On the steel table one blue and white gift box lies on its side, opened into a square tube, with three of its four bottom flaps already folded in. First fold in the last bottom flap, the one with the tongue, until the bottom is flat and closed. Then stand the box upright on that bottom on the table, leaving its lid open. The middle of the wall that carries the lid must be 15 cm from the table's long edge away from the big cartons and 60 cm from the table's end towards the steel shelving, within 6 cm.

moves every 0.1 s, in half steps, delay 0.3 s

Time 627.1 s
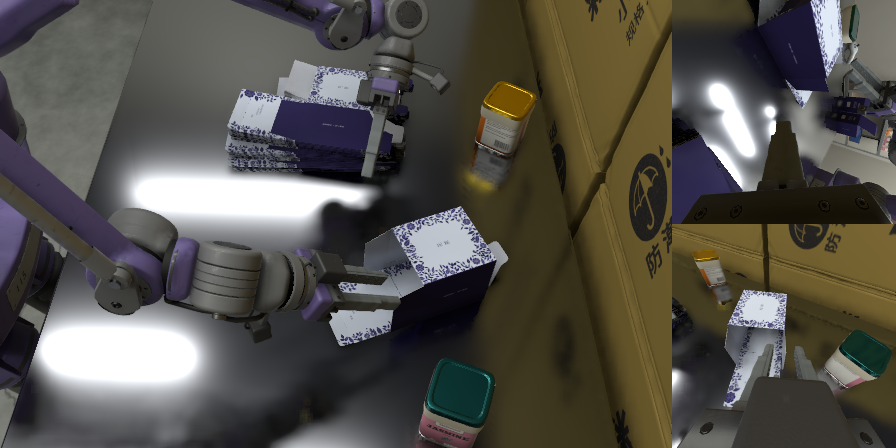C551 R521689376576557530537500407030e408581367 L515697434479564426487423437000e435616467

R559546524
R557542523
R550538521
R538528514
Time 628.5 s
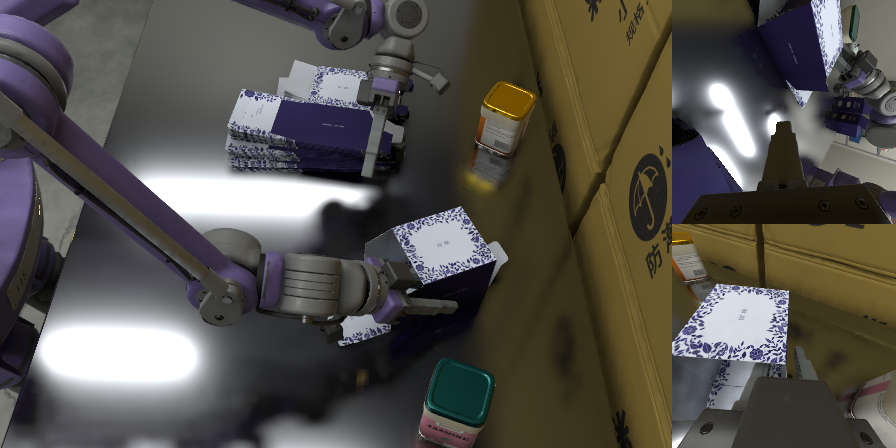C551 R543705385576557530537500407030e430598369 L515697434479564426487423437000e435616467

hold
R500498500
R500486500 L500500500498502499500
R498470501 L500498500496502499500
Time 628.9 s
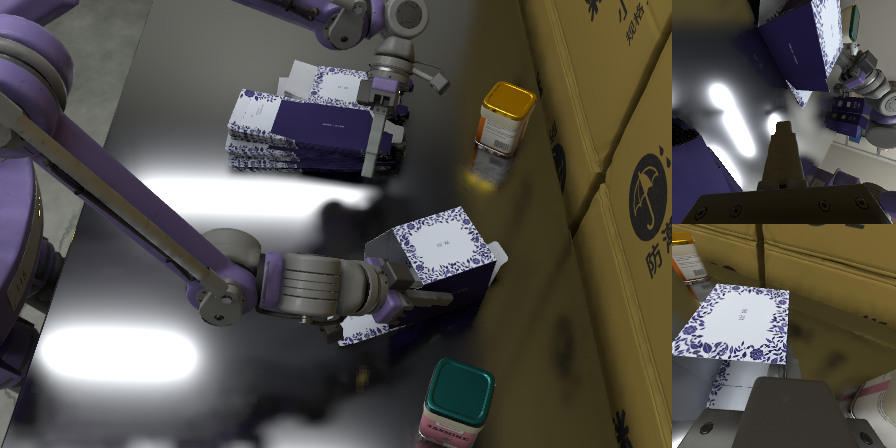C551 R543705385576557530537500407001e430598369 L515697434479564426487423437000e435616467

R484450503500492500500 L498498501494502502500
R470432505500484500500 L498498499492502502500
R450428507500476500500 L499498498492502500500
R432434510500468500500 L500498500494502500500
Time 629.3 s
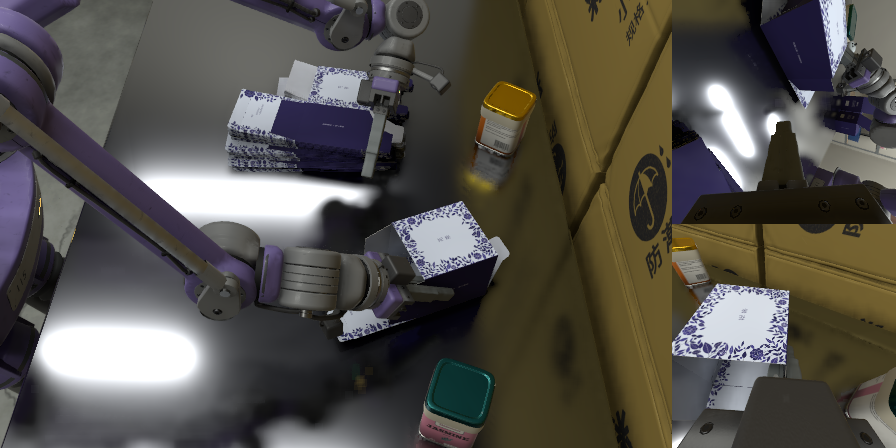C551 R542701385576557531538500407001e428596369 L515697434479563425486422439000e435617467

R422446511502464499500 L500498500494504500500
R421460509502464499500 L499500498492504500500
R421476509500464500500 L501502496492502502500
R422486511500462500500 L500504494492502502500
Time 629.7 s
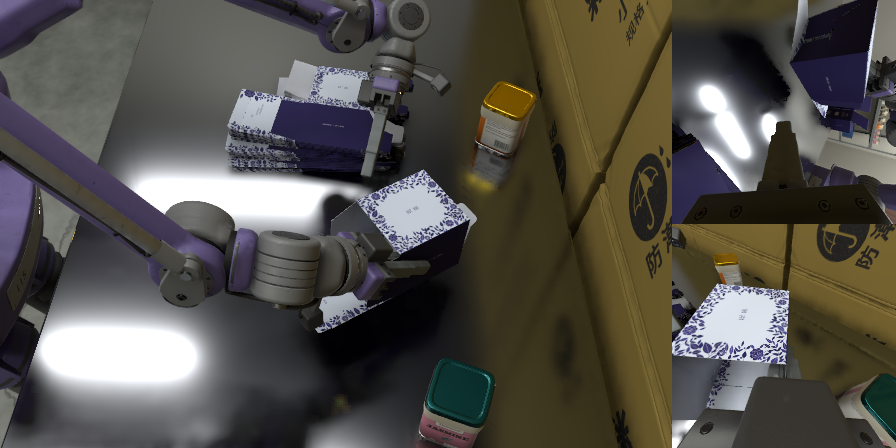C551 R530686386568558545555500417001e416586367 L515697433477558422485419443000e436619468

R428494509502462499500 L498510488494502500500
R440500508502464499500 L497512482494502500500
R457502504500468500500 L497510484494502502500
R472502504500474500500 L498506488494502502500
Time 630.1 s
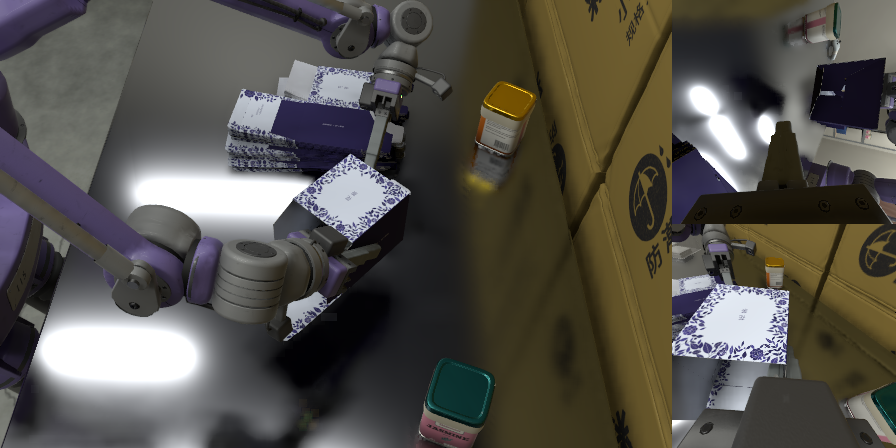C551 R513681389554557562576500435001e407581366 L515697432475554419485416449000e438622468

R486500502501484502500 L498504494
R496500501
hold
hold
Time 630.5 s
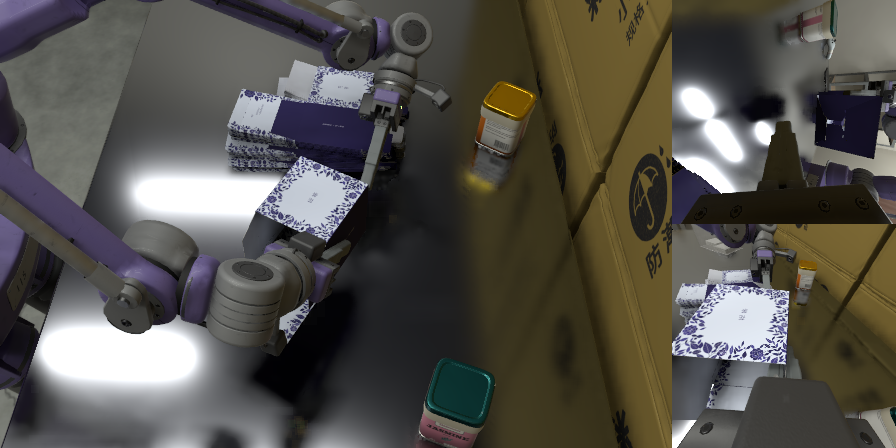C551 R505682389539557572588500452001e407581364 L515699429473550418485413452000e439624468

L490496480
L478488461
L477474457
L481460464
L482454468
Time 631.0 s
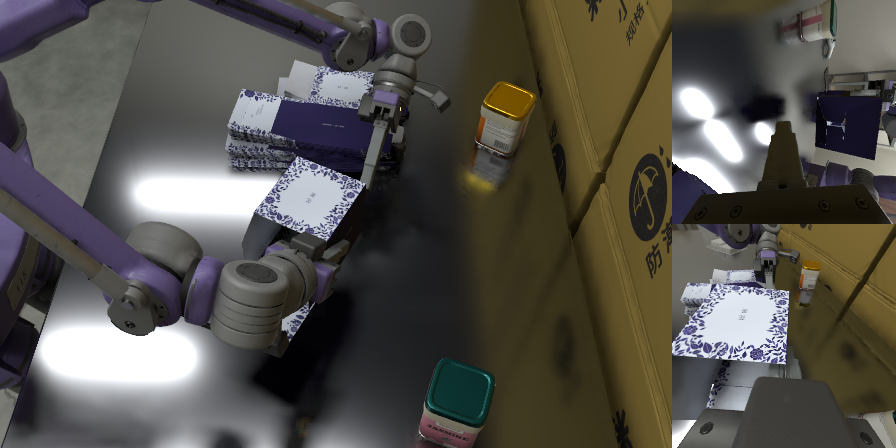C551 R505682390538557573588500453001e408581364 L514699428473550418485413452000e439623467

L482452468
L481460464
L480472460
L478484461
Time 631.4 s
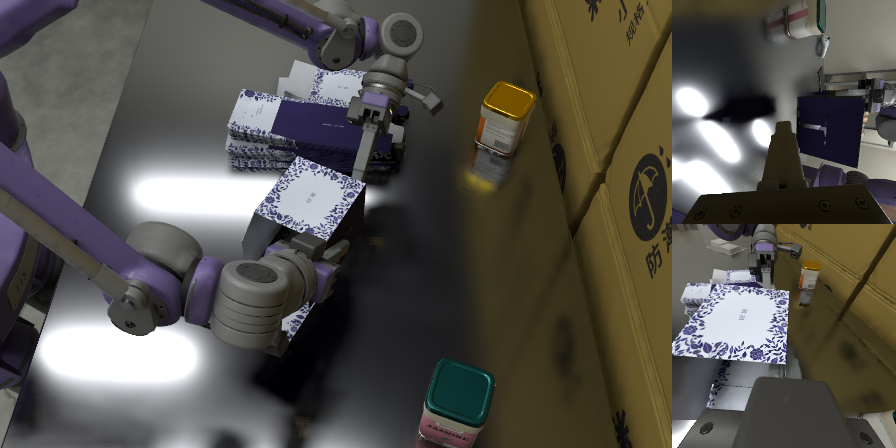C551 R505681390538557573588500453001e408581364 L509692420473550418485413452000e434615463

L476492463
L476498468
L477498473
L482500482
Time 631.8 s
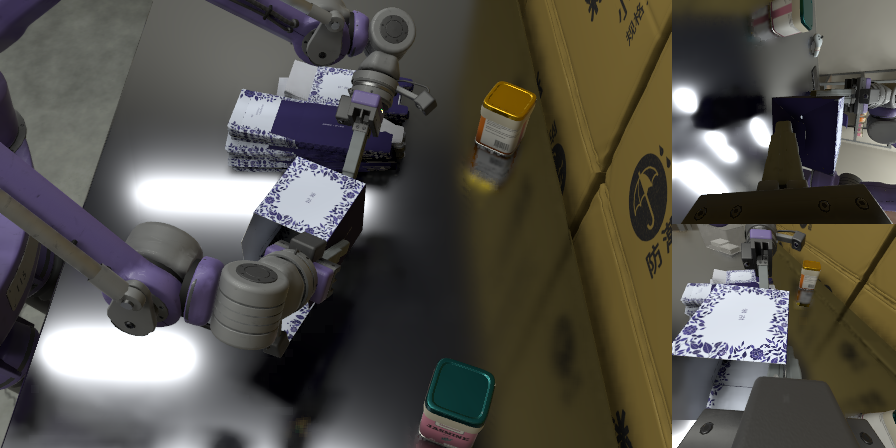C551 R505681389538557573588500453001e408581364 L505685412473550418485414452000e430608460

L488500489
L494500500
L495500510
L498500521
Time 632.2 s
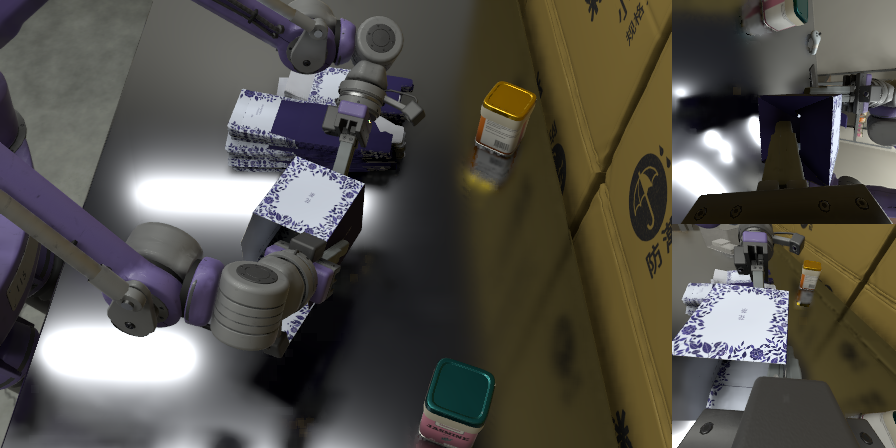C551 R504681389538557573589501454001e408581364 L500685406473550418485414452000e428604458

L502500529
L505502532
R500500500500502500500 L510502534
L516500541
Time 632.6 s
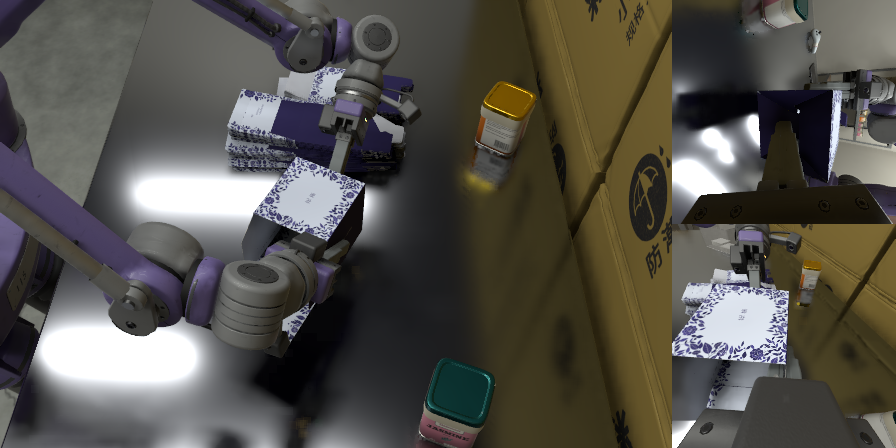C551 R505682389538557573589501454001e408582364 L499685408473550418485413452000e427604459

L521500544
L515500531
hold
hold
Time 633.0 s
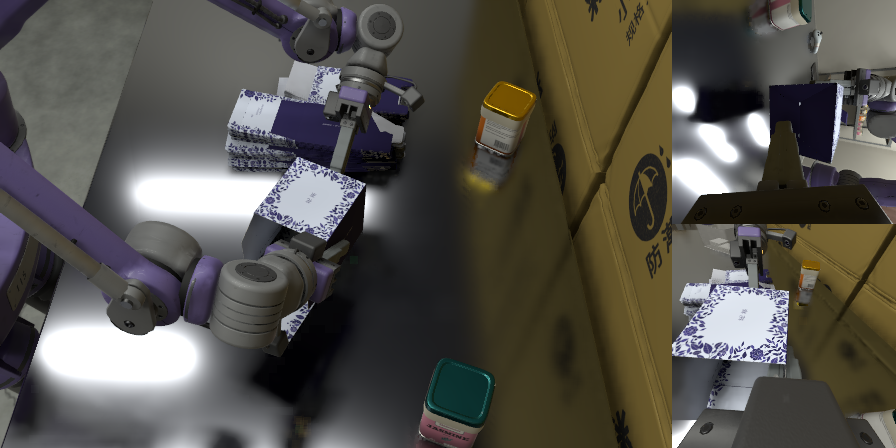C551 R505682390539557572588500453001e408581364 L502685415473550418485413452000e428605462

hold
R496500501490498503500 L504496505502500499540
R490498501481496506500 L506492515502500499540
R480494504473494506500 L511486528502500499540
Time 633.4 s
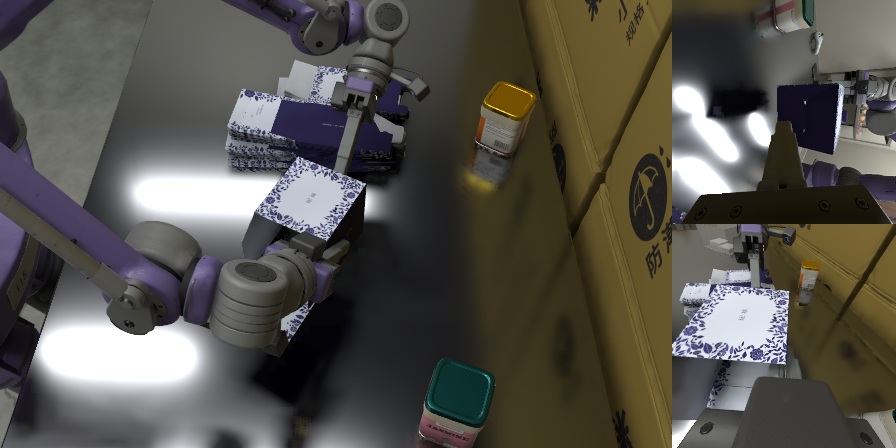C551 R505682389539557572588500453001e408581364 L503685419473550418485413452000e429607463

R472492504467492508500 L513482538504500499540
R463492509464492511500 L515480542504500499540
R453494512464492511500 L515478544502500499538
R448496514464492511500 L515478544502500499500
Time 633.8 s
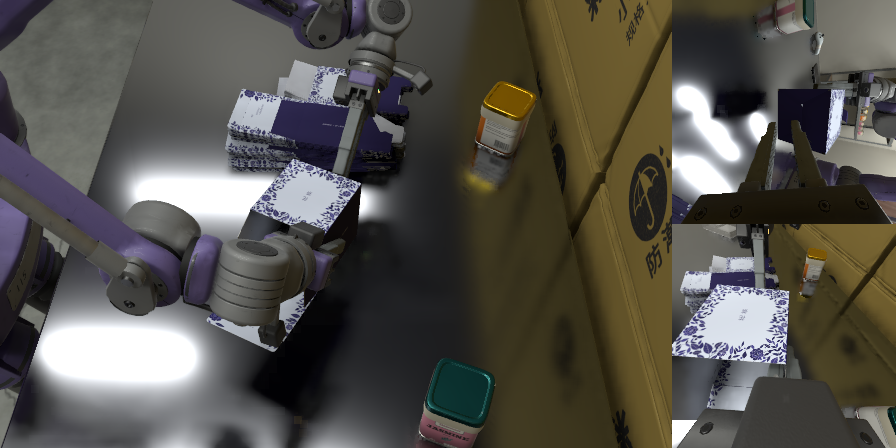C551 R502681390535567566589497455001e403579366 L505683422473551418485414451027e429607464

R443498513464492511500 L516480541503500497500
R441502513464492511500 L515484535504500499500
R440504516464490511500 L510486526504500499500
R440506516464490511500 L505492515
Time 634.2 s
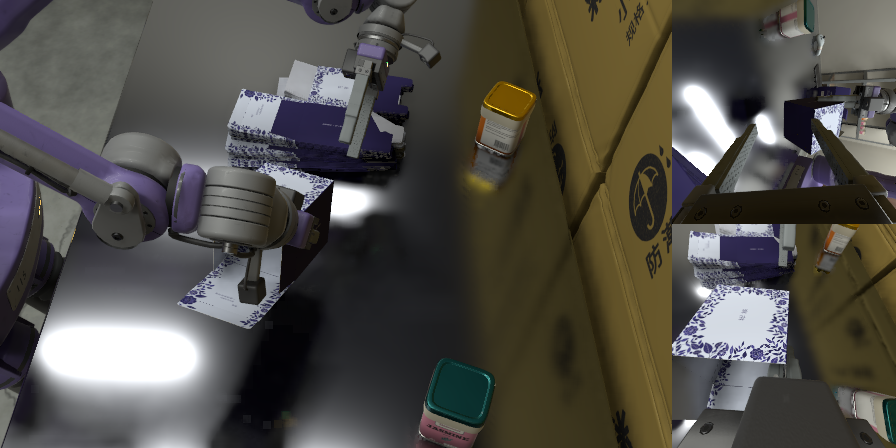C551 R493680392525585547592493462001e390574370 L508679432474553419484415449080e430608467

R442508515464492511500 L502496508
R441512513464492511500
R441516513464492511500
R441518513464492511500
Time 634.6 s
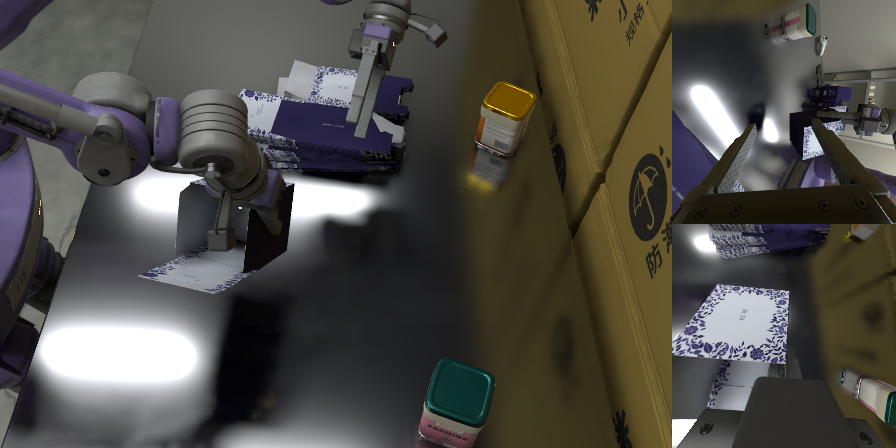C551 R480680395516596523595491471001e381573370 L510676437474555421483417447080e430608469

R443518513464492511500 L500500500
R445522512464492511500
R447524512464492511500
R455528509464492511500
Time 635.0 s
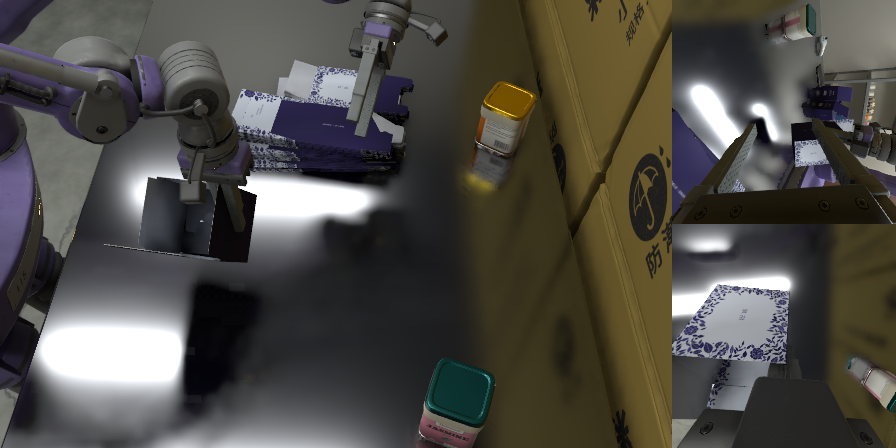C551 R469683398509600500597491478001e379572369 L511676438474555421483417447080e430609469

R461530508464492511500
R468532505464492511500
R474534504466492512500
R480532502472494511500
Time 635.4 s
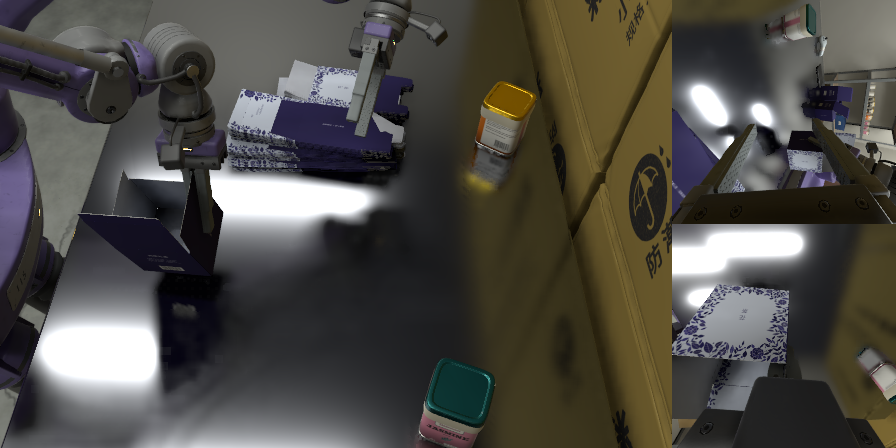C551 R456689400502595470599494487001e385573373 L510676438474555421483417447080e430609469

R485528500479496506500
R494522500489498503500
R498518501
R500514500
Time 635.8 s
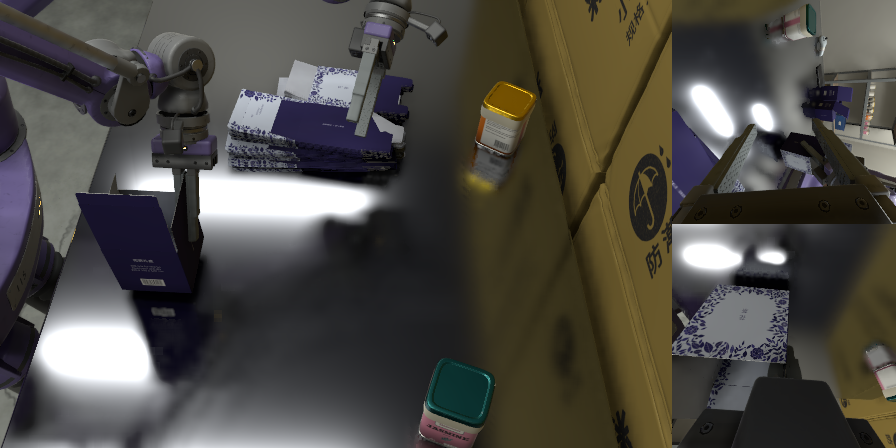C551 R451695401498586449600498493001e397578384 L511676438474555421483417447080e430609469

R500508500
R500506500
hold
hold
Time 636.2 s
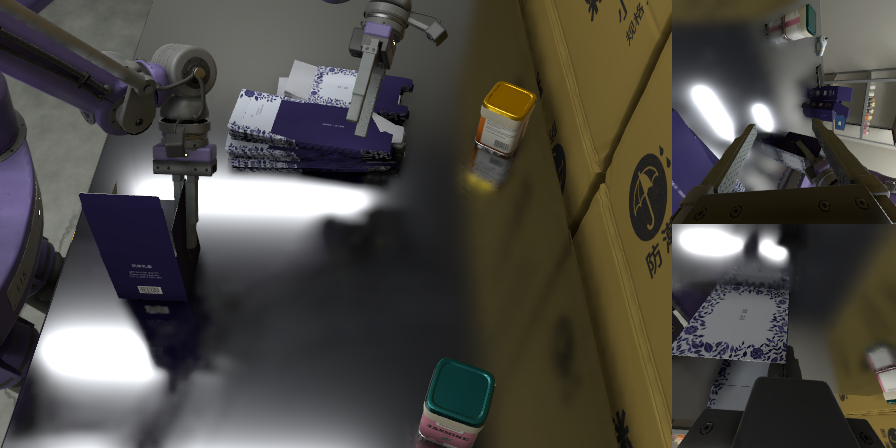C551 R450700401497582443600500494001e401581388 L511676438474555421483417447080e430609469

R500500500
hold
hold
hold
R500500500500500500529
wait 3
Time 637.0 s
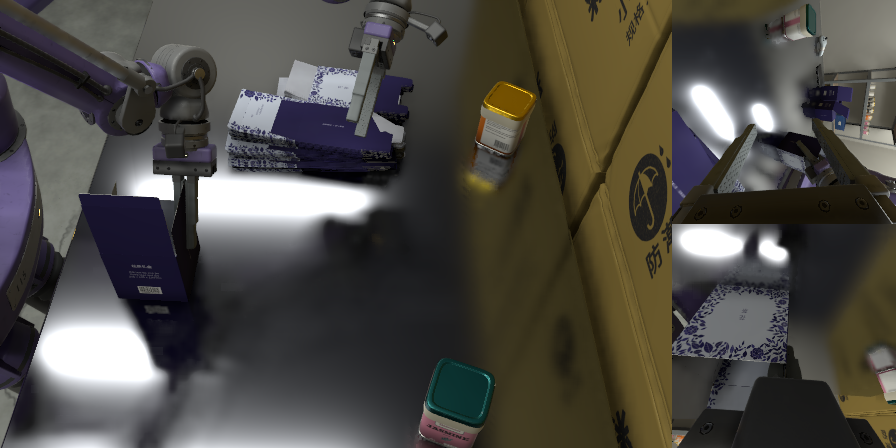C551 R449700401497582443600500494001e401580388 L511676438474555421483417447080e430609469

hold
hold
R501496502
R502482506
R501460510
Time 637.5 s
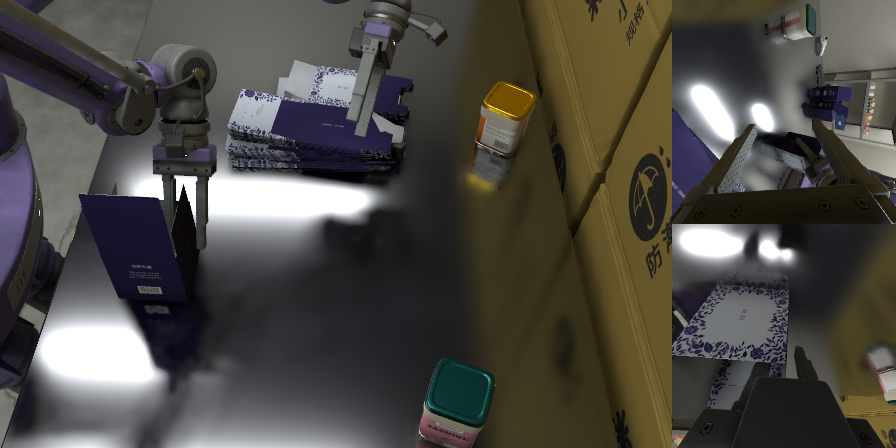C551 R449700401497582443600500494030e401580388 L511676438474555421483417447080e430609469

R500432515
R499412519
R500404521
R502404520
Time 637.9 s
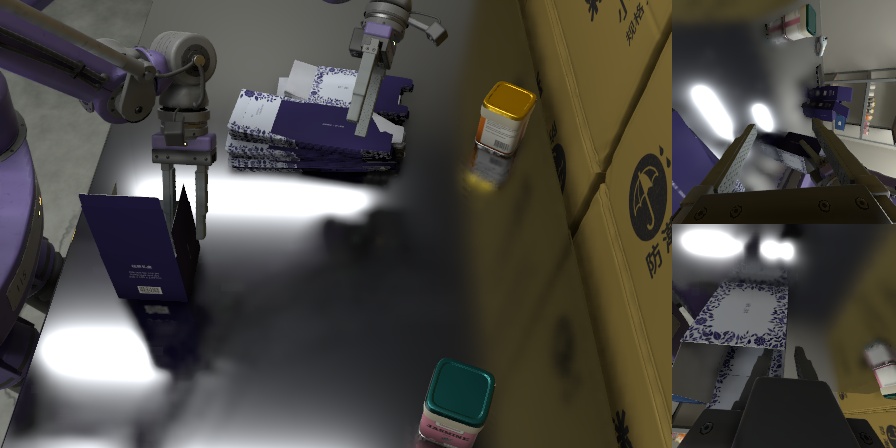C551 R450694403497582443600500494030e399579386 L511676438474555421483417447080e430609469

R501410518
R501424516
R502446512
R500468506
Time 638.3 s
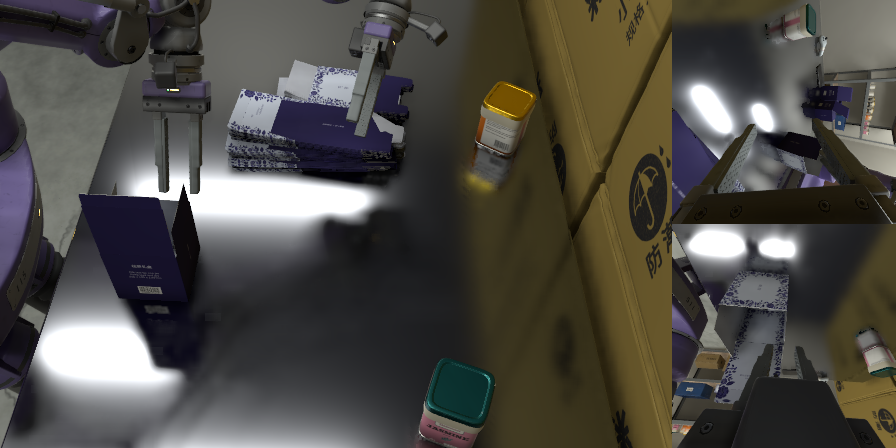C551 R450673407497582443600500494030e390575379 L511676438474555421483417447080e430609469

hold
R500498500
hold
hold
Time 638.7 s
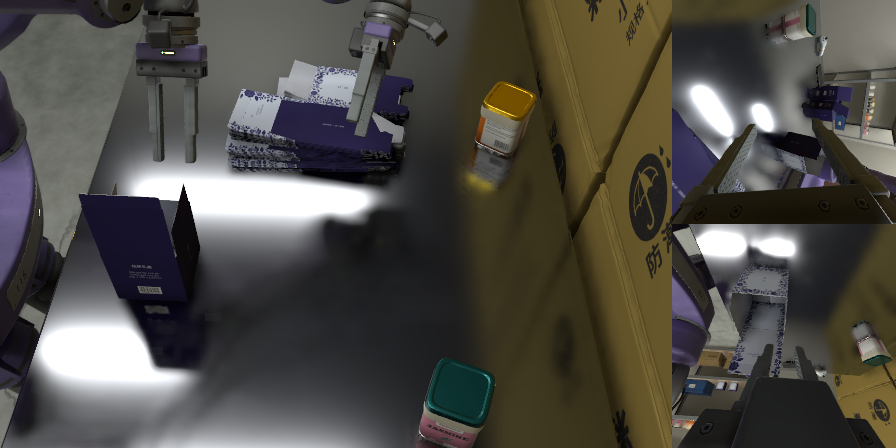C551 R450663409497582443600500494030e386574375 L511676438474555421483417447080e430609469

hold
hold
hold
hold
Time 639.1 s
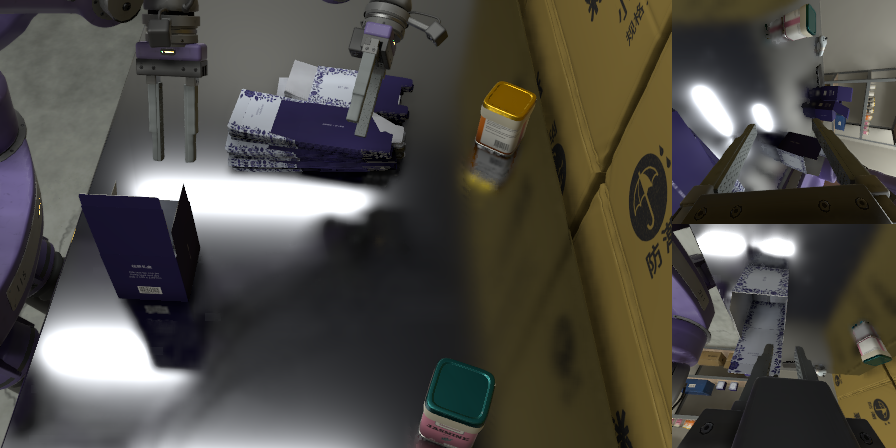C551 R450663409497582443600500494030e386574375 L511676438474555421483417447080e430609469

hold
hold
hold
hold
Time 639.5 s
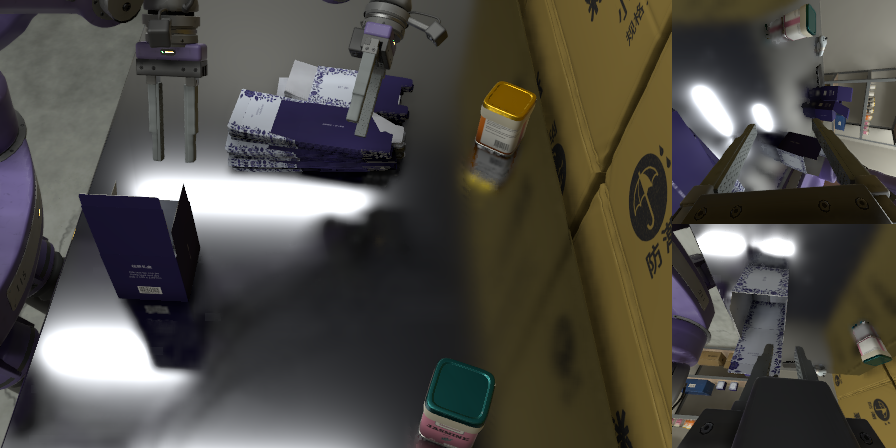C551 R450663409497582443600500494030e386574375 L511676438474555421483417447080e430609469

done
